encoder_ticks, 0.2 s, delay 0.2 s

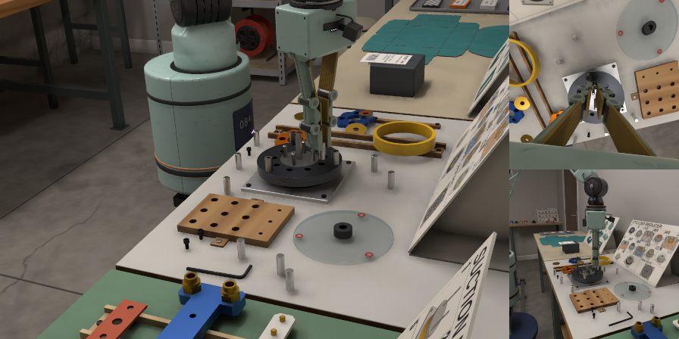R joints 45 31 107 0 43 -21, 537 -512 916, -1 0 -100, -41 -91 0, 10. Torso joints 11. Base. Camera 934 -1604 1413, -39 81 -43, 91 41 -6
2563,2401,3263,2047,2532,1806,10,11,0,0,2048

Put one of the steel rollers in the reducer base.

2563,2402,3269,2045,2521,1806,0,11,0,0,2048
